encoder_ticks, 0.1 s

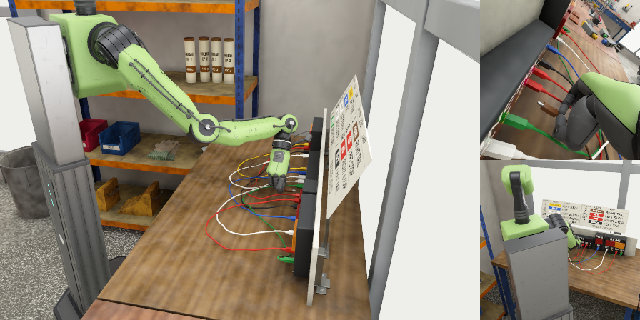R joints 28 32 59 -112 128, 431 -504 36, 6 0 -100, -86 -52 -5, 0, tips 17 39 106, 19 55 108, 6 45 63, -10 43 56. Torso joints 757. Base. Camera -385 -1290 697, 57 70 -44, 78 -63 0
2366,2407,2717,771,3507,0,17,39,106,19,55,108,6,45,63,-10,43,56,757,0,0,2048

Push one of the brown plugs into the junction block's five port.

2389,2409,2678,788,3480,0,18,45,103,20,49,105,6,44,64,-10,43,56,757,0,0,2048
